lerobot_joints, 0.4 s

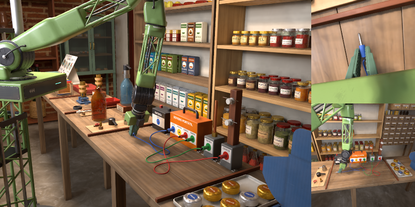R joints -9 62 129 -106 -19 -26, 564 162 3, -31 27 -91, 66 75 0, 14. Torso joints 816. Base. Camera 1016 -1151 501, -24 94 -24, 97 25 0
{"j1.pos": -9.4, "j2.pos": 61.6, "j3.pos": 129.3, "j4.pos": -105.6, "j5.pos": -19.5, "j6.pos": -25.8, "grip.pos": 13, "t1.pos": 815.6, "forward.pos": 0.0, "left.pos": 0.0, "turn_left.pos": 0.0}

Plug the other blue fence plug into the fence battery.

{"j1.pos": -9.4, "j2.pos": 60.9, "j3.pos": 129.6, "j4.pos": -106.5, "j5.pos": -19.6, "j6.pos": -24.8, "grip.pos": 0, "t1.pos": 815.8, "forward.pos": 0.0, "left.pos": 0.0, "turn_left.pos": 0.0}
